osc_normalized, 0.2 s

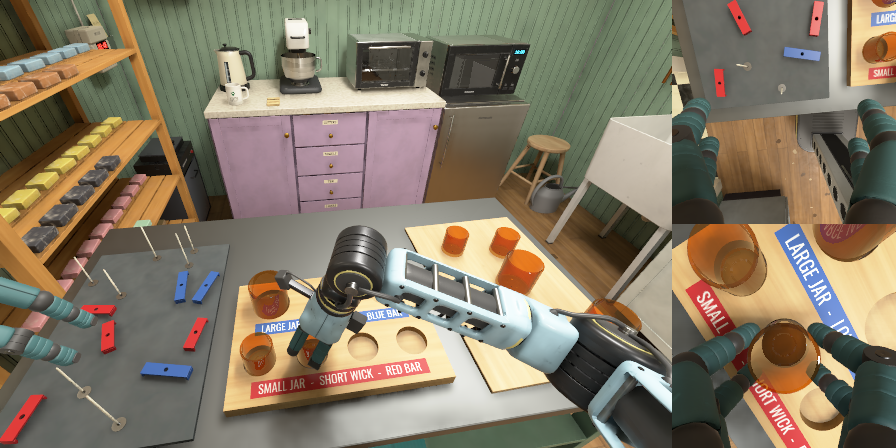R 426 27 73, 12 30 -95, 92 -40 -1, 35, tips 19 -26 130, 19 26 130, -19 27 131, -19 -27 131. L 322 321 266, 21 0 -98, 0 -100 0, 112, tips 19 66 131, 19 -66 131, -19 -66 131, -19 66 131. Base. Camera 139 -2 548, 78 -3 -62, -4 -100 0

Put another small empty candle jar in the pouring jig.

[-0.001, 0.001, -0.031, 0.000, 0.000, 0.000, 0.63, 0.000, 0.000, 0.000, 0.000, 0.000, 0.000, 0.000, 0.000, 0.000, 0.000, 0.000, 0.000, 0.000, 0.000, 0.000, 0.000, 0.000, 0.000, -1.00, 0.000, 0.000, 0.000, 0.000, 0.000, 0.000, 0.000, 0.000, 0.000, 0.000, 0.000, 0.000, 0.000, 0.000, 0.000]
